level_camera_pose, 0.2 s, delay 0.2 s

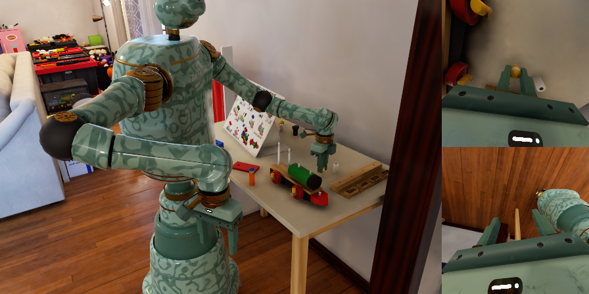R -39 530 605, 0 100 0, -85 0 53, 68. L 365 672 1175, 1 100 0, 73 0 69, 20. Base. Camera 711, -3 43 90, 100 6 0
R490632401500600500415500553068 L591668544501600500573500569020 B500500500

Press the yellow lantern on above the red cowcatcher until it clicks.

L587650525502600498577500563000
